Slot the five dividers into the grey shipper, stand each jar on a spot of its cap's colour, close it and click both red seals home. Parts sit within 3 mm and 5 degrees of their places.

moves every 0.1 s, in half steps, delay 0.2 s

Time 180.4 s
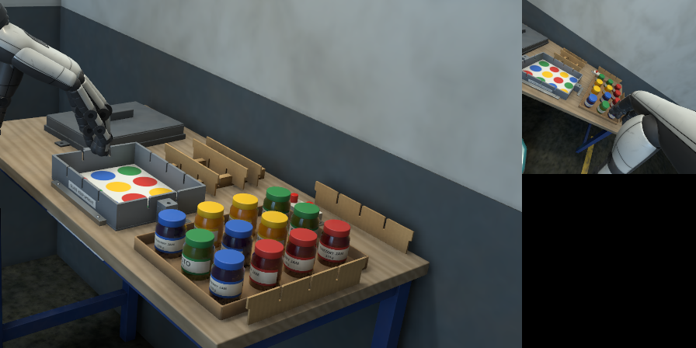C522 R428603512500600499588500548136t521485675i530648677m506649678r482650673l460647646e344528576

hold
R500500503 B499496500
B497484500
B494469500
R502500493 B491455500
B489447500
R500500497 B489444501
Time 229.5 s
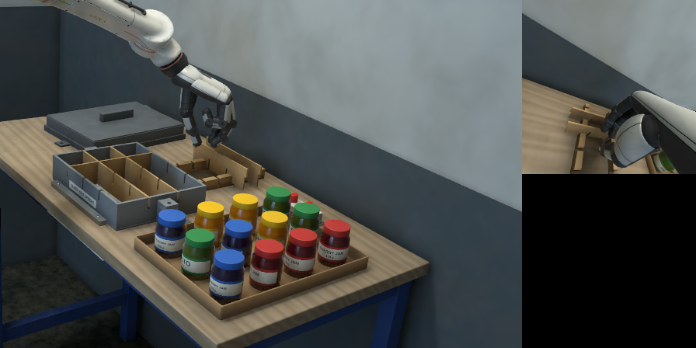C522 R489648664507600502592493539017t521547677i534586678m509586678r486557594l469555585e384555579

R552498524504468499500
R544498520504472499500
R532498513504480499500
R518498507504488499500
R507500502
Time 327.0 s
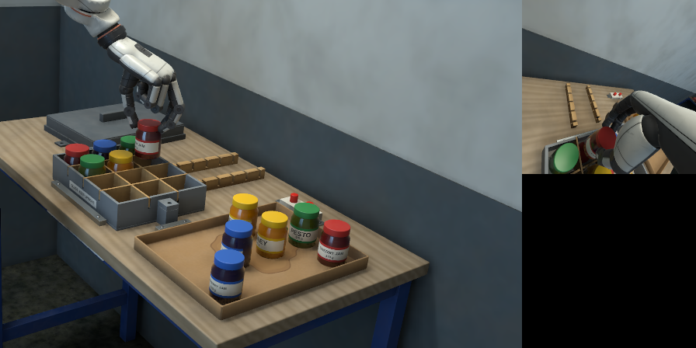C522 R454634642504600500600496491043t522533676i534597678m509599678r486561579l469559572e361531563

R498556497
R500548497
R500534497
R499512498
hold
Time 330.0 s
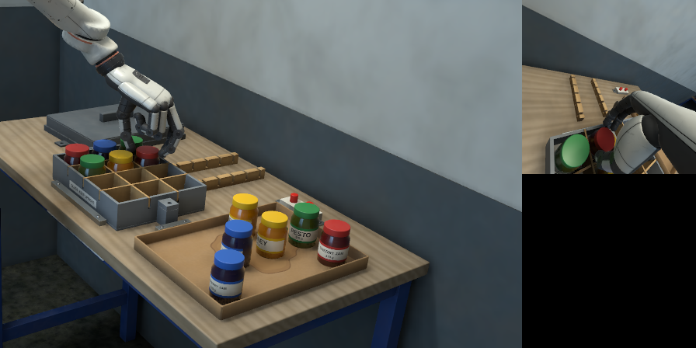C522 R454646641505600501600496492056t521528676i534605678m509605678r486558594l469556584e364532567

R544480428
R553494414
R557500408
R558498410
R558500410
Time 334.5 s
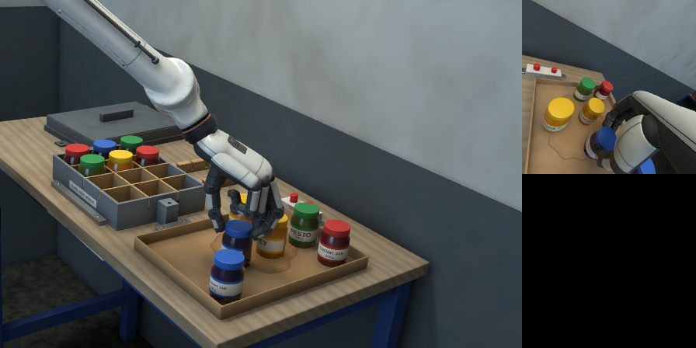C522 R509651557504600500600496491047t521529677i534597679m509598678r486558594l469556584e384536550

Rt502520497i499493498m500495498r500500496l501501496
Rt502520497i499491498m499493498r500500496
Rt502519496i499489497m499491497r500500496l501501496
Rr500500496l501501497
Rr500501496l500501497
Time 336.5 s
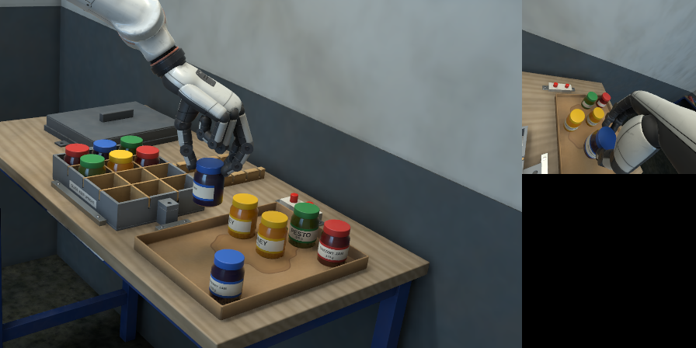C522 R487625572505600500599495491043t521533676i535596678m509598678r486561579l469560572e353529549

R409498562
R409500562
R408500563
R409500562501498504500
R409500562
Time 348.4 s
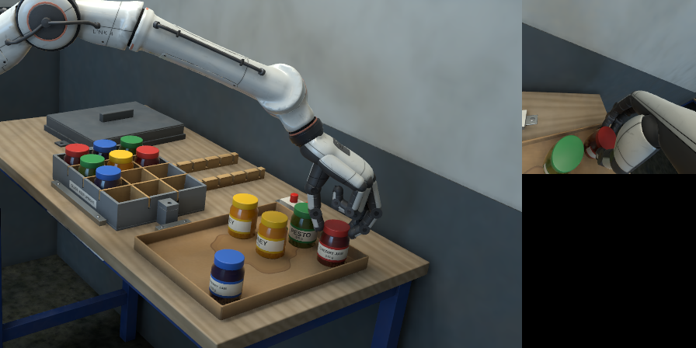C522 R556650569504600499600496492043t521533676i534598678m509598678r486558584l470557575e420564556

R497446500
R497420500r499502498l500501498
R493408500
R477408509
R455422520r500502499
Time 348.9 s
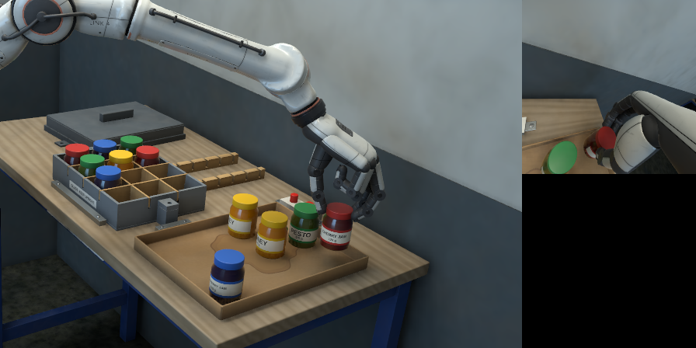C522 R556636569504600499600496491043t522533677i534598678m509598678r486560580l469559572e417561556

R431450534
R411476541
R403492544
R402496545501500502500
R400498544
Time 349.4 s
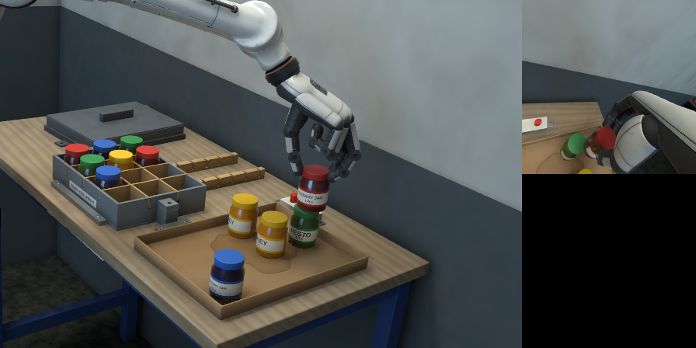C522 R535625579505600500599495491043t522533677i534598678m509598678r486562580l469559572e400546557

R400498544
R402498545
R402498545
R403498544
R402498543
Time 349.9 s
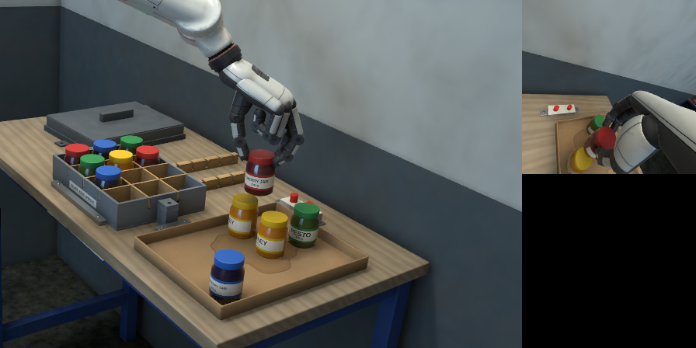C522 R509625591505600500599495491043t522533677i534598678m509598678r486562580l469559572e380535557

R403498544
R403498544
R402500545
R400498544
R403498544
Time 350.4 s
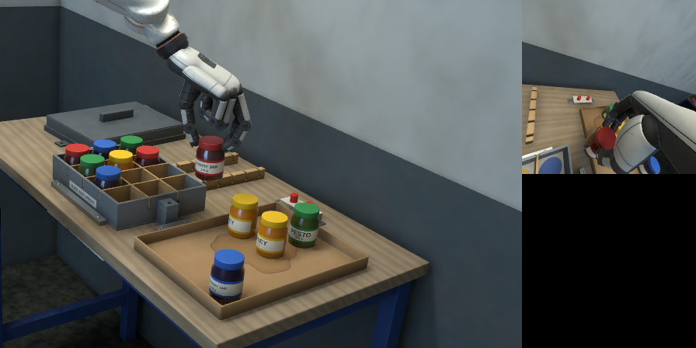C522 R483625603505600500599495491043t522533677i534598678m509598678r486562580l469559572e362530554

R403498544
R405500543
R407504542
R423518534
R443534527
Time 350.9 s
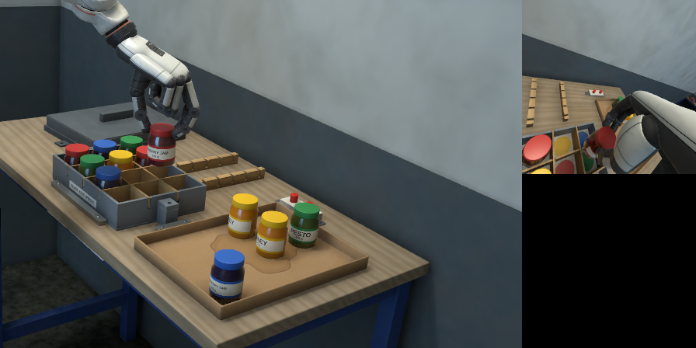C522 R460625613505600500599495491043t522533677i534598678m509598678r486562580l469559572e349529547

R469538515
R489532506
R497518500
R499506498
hold
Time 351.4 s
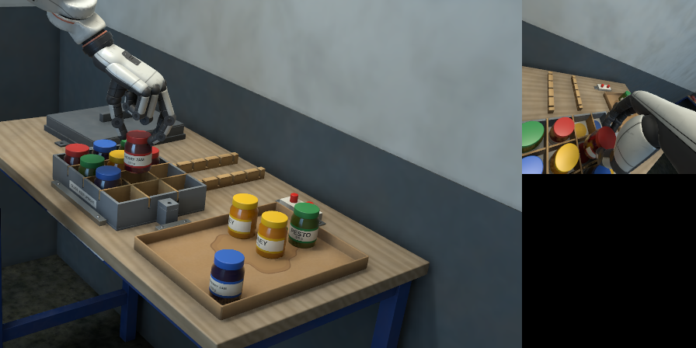C522 R451634617504600500600496491043t522533677i534598678m509598678r486562580l469559572e349529547

hold
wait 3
R500498497
hold
hold
hold
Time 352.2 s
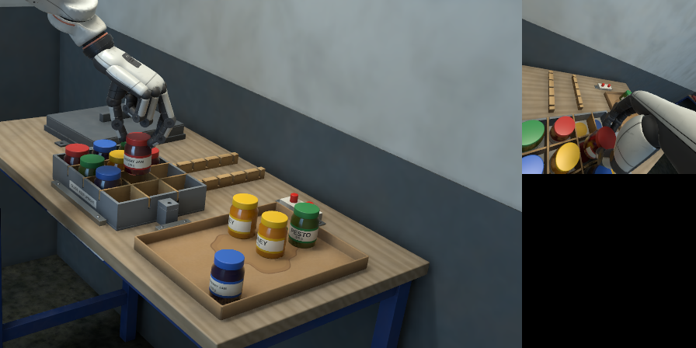C522 R452634617504600501600496491043t522533677i534598678m509598678r486562580l469559572e350529547

R499516498499500498500
R498536497
R499554498
R500558497
R500550497
R499532498
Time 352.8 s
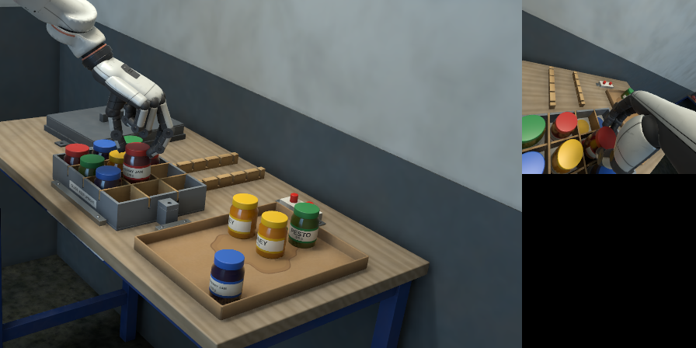C522 R452645617504600500600496492043t522533677i534598678m509598678r486562580l469559572e354529551

R499514498
hold
hold
hold
hold
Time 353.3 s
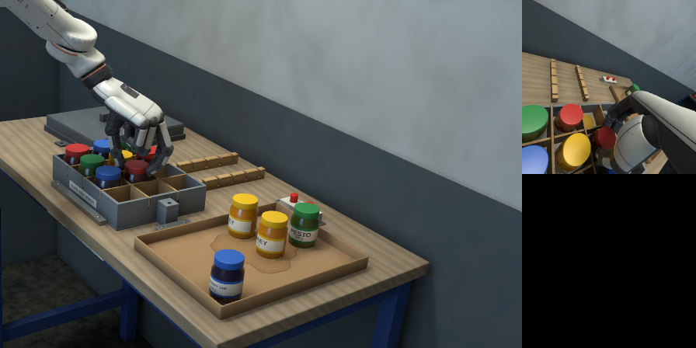C522 R452650617504600500600496492043t522533677i534598678m509598678r486562580l469559572e356530553

R500500500
R498502501
R498502501
R499504498t501514497i499494499m500493498
Rt500505499i500498499m500498499
Rt500499500i500501500m500501500
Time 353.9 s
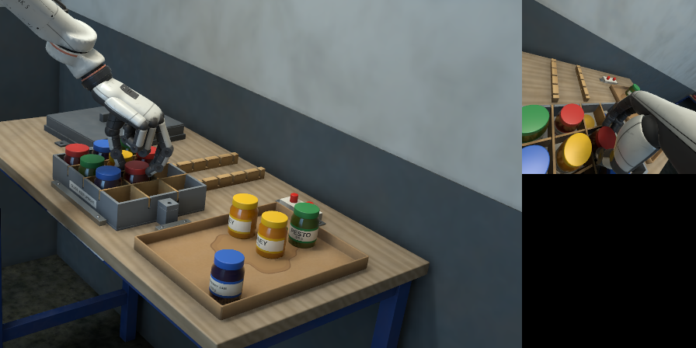C522 R452650617504600500600496492043t522534676i534598678m509598678r486562580l469559572e356530554

Rt500498500i500501500m500501500
Rt500498500i500501500m500501500
Rt500498500i500502500m500502500
Rt500497500i500503500m500503500
hold
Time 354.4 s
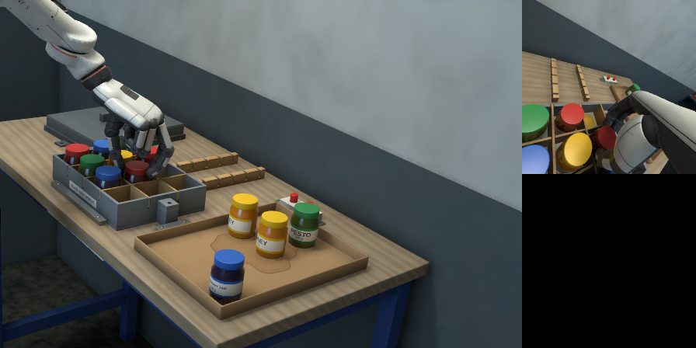C522 R452651617504600500600496492050t522531676i534601678m509602678r486562580l469559572e356530554

Rm500502500r500499502l500499502
Rr500497508l501497507
Ri499501500r500498505l501498505
Rr500496506l502497505
Rr500497505l501499506
hold
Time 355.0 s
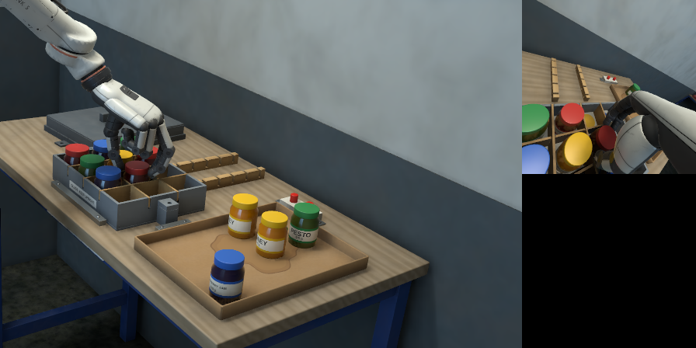C522 R452651617504600500600496492054t522529676i534604678m509604678r486558586l470556578e356530554

Rr500500503l500501504
R500494500r500501502
R502476499r500501502
R505456496t500498500i500503500m500503500r500501502
R525452484
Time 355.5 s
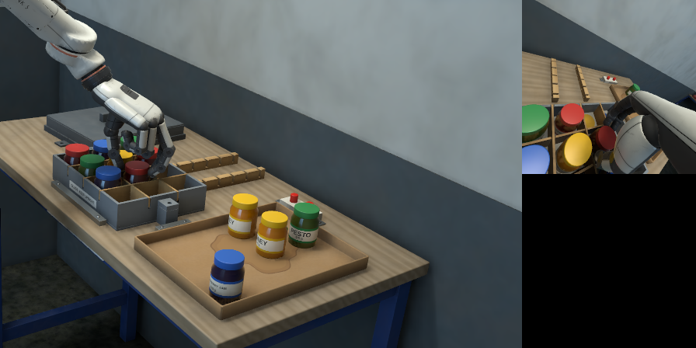C522 R452649617504600500600496492054t522529676i533604678m509604678r486557592l470556584e355530553

R550462473m500502500
R575480464
R590494456
R594502453
R594500453
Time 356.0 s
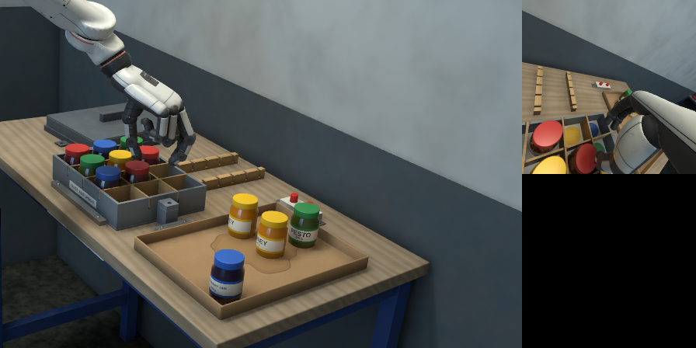C522 R467641610503600500600497492059t521527676i533607678m509607678r486557594l470556584e358530554

R593500454
R594500453
R596500451
R594500453
R588500457
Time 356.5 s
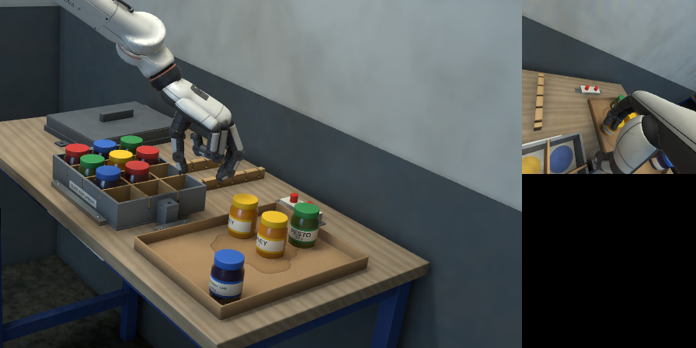C522 R493642598503600500600497492059t521527676i533607678m509607678r486557594l470556584e373533558

R577500463
R556498471
R535498479
R516498491
hold
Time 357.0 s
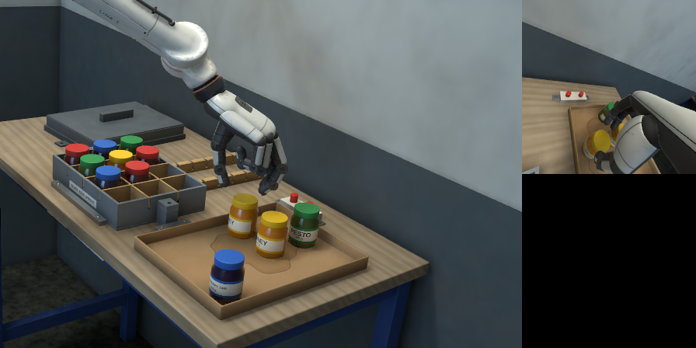C522 R511642589503600500600497492059t521527676i533607678m509607678r486557594l470556584e385537559

hold
R497500500500500500500
hold
R499498498
hold
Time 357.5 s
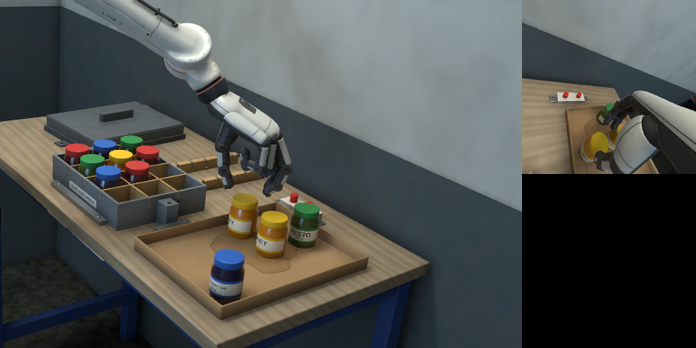C522 R512642589504600500600496492059t521527676i533607678m509607678r486557594l470556584e386538559

hold
hold
hold
R497498500
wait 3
R494518499
R493536498
R494542499
R497532500
R497516500
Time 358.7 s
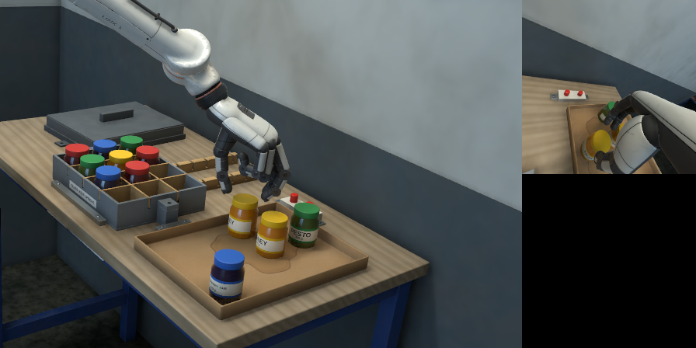C522 R511648589504600500600496492059t521527676i533607678m509607678r486557594l470556584e387538560

hold
hold
R499498498t500503500i500497500m500497500
Rt500505500i500495500m500494500
Ri500495500
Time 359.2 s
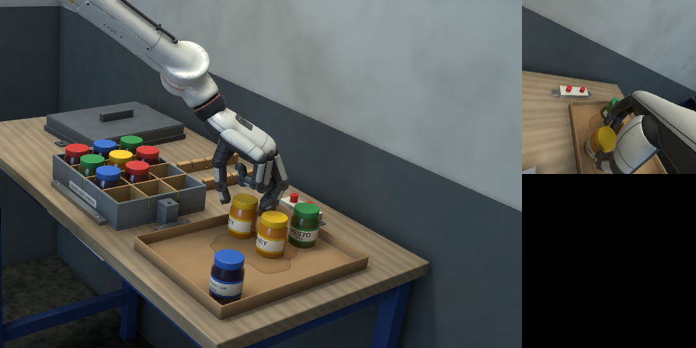C522 R511650589504600500600496492057t522527676i533606678m509606678r486557594l470556584e388539560

Rt500504500i500495500m500494500
Rt500503500i500495500m500494500
Rt500499500i500495500m500494500
Rt499500500i501500500m500499499
Rt500508498i500498499m500497498r500500499l500500499
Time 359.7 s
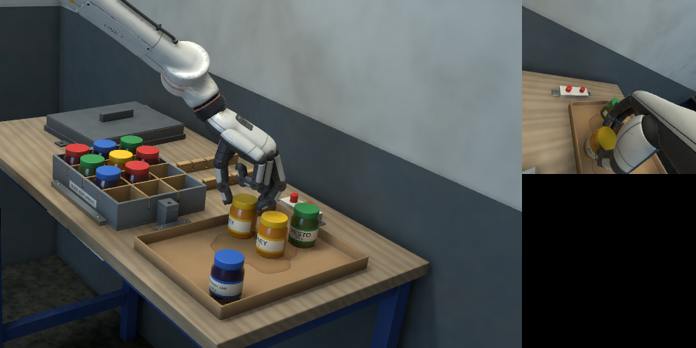C522 R511650589504600500600496492046t522531677i533598678m509598679r486557594l470556584e388539560

Rt501516497i499495499m500494498r500500496l501500496
Rt501520496i499491498m499490497
Rt501518496r500500496l501501496
Ri499491498r500500496l501501496
Rm500490497r500500496
Rr500501496l500501497
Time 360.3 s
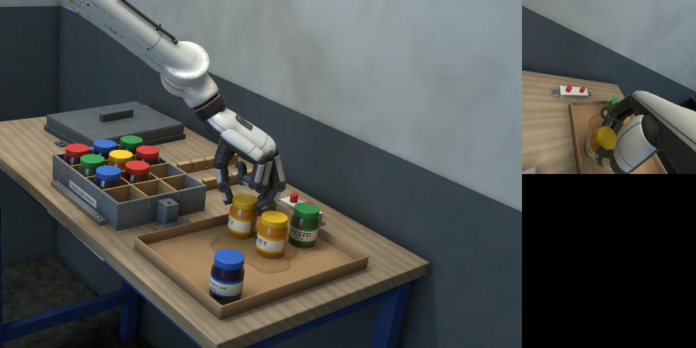C522 R511651589504600500600496492043t521533676i534598678m509598678r486557589l470556580e388539560

Rr499501496l500501497
R499494498
R499472498r499501497l500501497
R497446500
R497418500r500502498l500501498
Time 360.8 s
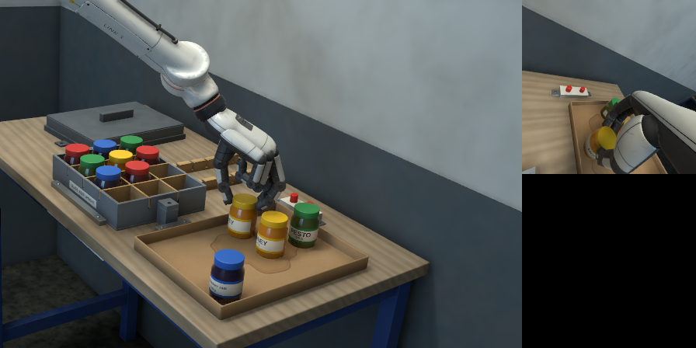C522 R511650589503600500600497491043t522533676i534598678m509598678r486558583l470558575e388539560

R492408503
R479410518r500502498
R459426533
R439452552
R425478563
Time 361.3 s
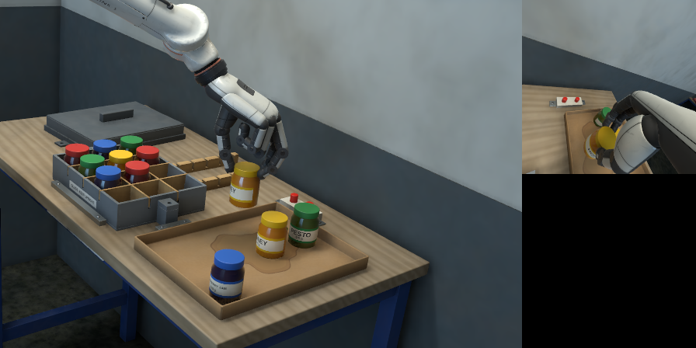C522 R508629591504600500600496491043t522533676i534598678m509598678r486560580l469559572e377534558

R417496569
R415498570
R415498570
R417498569
R417500569
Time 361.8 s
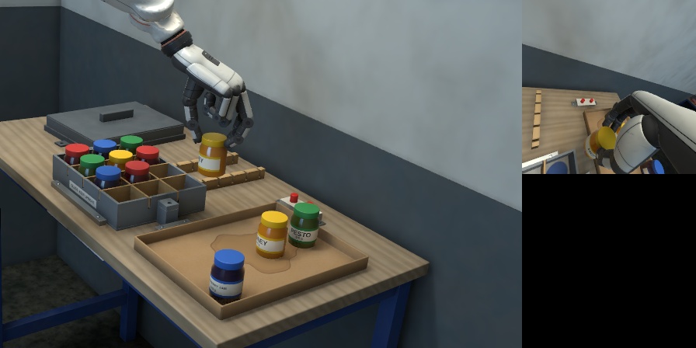C522 R485625610505600500599495491043t522533676i534598678m509598678r486560579l469559572e365531557

R420504569
R431518558
R449532542
R469540523
R489532508
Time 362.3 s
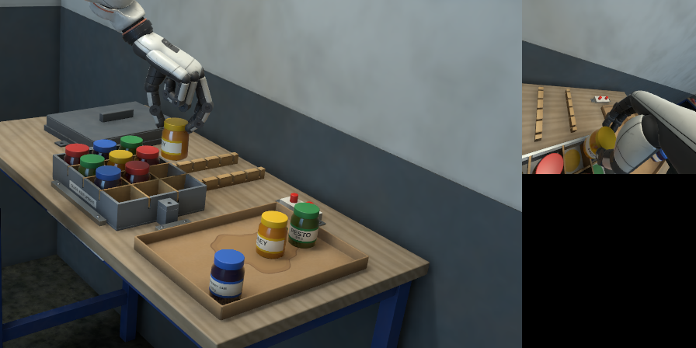C522 R466629627505600500600495491043t522533676i534598678m509598678r486560579l469559572e360530558

R497518500
R499504498
hold
hold
hold
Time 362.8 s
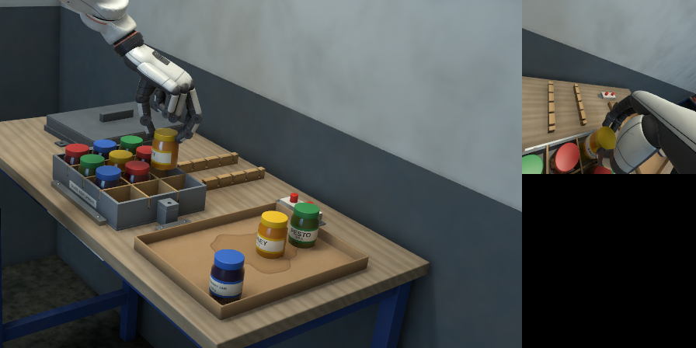C522 R465634628504600500600496492043t522533676i534598678m509598678r486560579l469559572e361531559

R498516497502500499500
R496536498502500496500
R496554498
R499558498
R499550498
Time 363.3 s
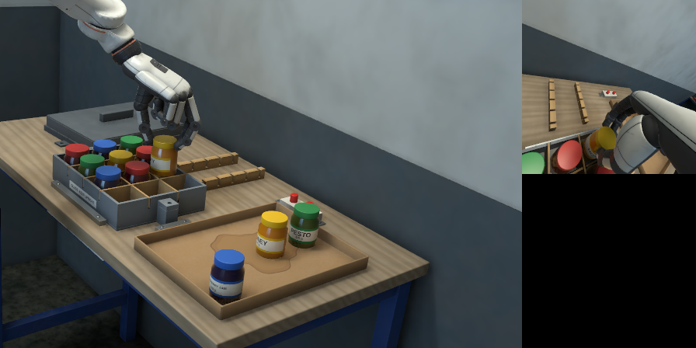C522 R465643628505600501600495492043t522533676i534598678m509598678r486560579l469559572e363531561

R499532498
R499514498
hold
hold
hold
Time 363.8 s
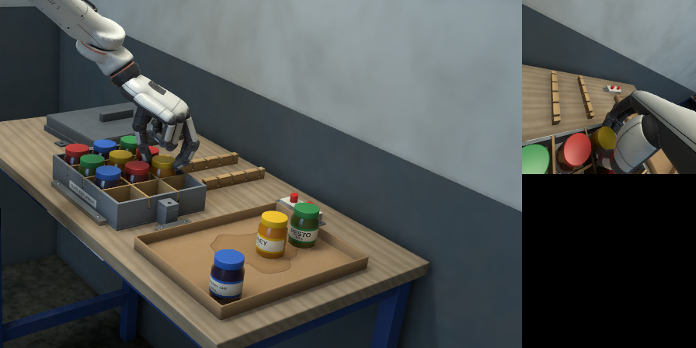C522 R465650628505600501600495492043t522533676i534598678m509598678r486560579l469559572e366532564

hold
R500500497
R500502497
R500504497
R499502498t501514498i499494499m500493498
R498502497t500504499i500498499m500497499
R498502497t500499500i500501500m500501500
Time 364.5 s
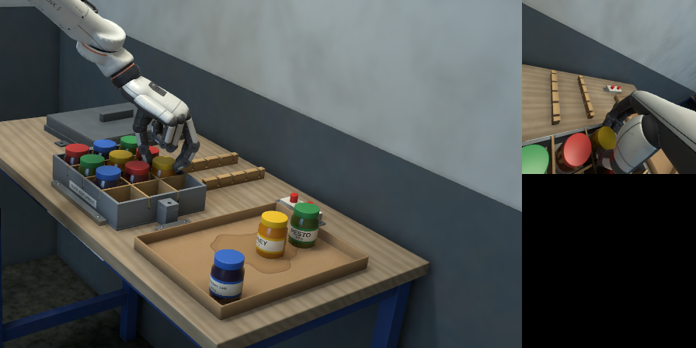C522 R465650628505600501600495492043t522533676i534598678m509598678r486560579l469559572e367532564

Rt500498500i500501500m500501500
Rt500498500i500501500m500501500
Rt500498500i500502500m500502500
Rt500497500i500503500m500503500
Rt500499500
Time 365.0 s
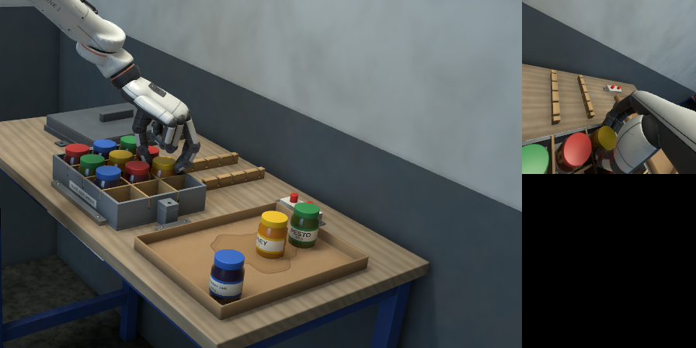C522 R465651628505600501600495492051t521530676i534601678m509602678r486560579l469559572e367532564

Ri500502500m500503500r500498503l500499502
Rr500497509l501497508
Rr500500507l500499506
Rt500499500r500499504l500499503
Rr500500503l500500502
Rl501500502
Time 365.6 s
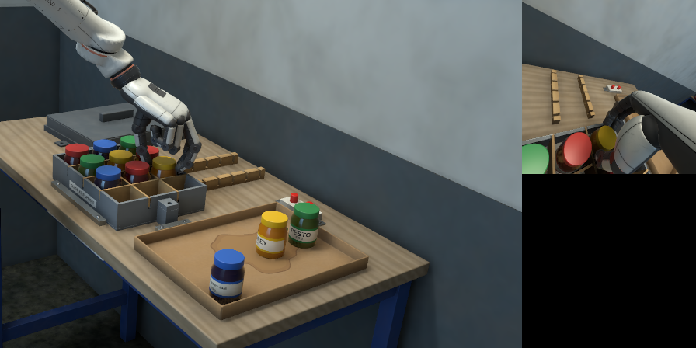C522 R465651628505600501600495492053t521529676i534603678m509605678r486559587l469557579e367532564

Rr500500503l501500502
R499494498r500500503l501500502
R500472497r500500503l500500502
R505452494t500498500i500503500m500502499r500499502l500500502
R524450475r500499502
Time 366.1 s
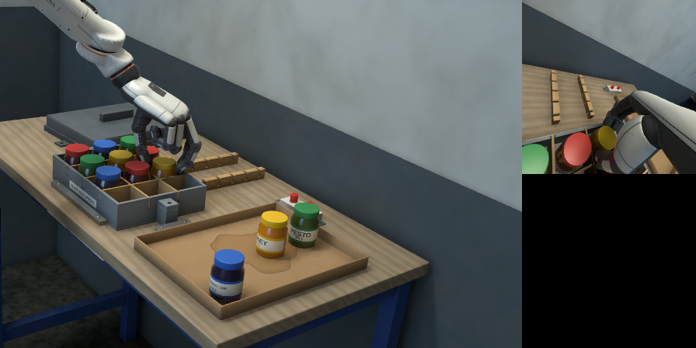C522 R465647628506600501599495492054t521529676i534604678m509605678r486558593l469557583e366532563

R546466454l501499501
R567482436l501499501
R575494427l501499501
R579500422500500500500
R581500421
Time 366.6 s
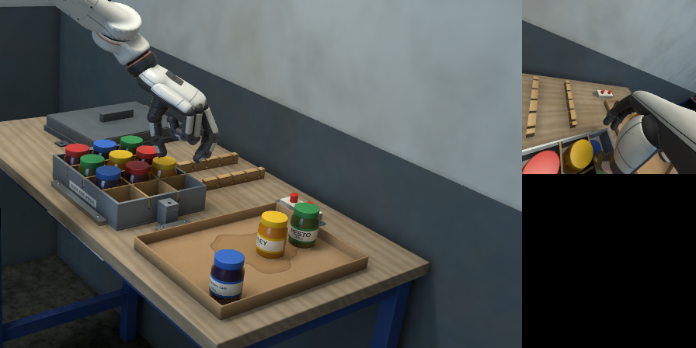C522 R479641616505600501600495492058t521527676i534606678m509607677r486557594l470556584e367532560

R581500421
R582500422
R580500423499502498500
R582500422
R581500421499500498500
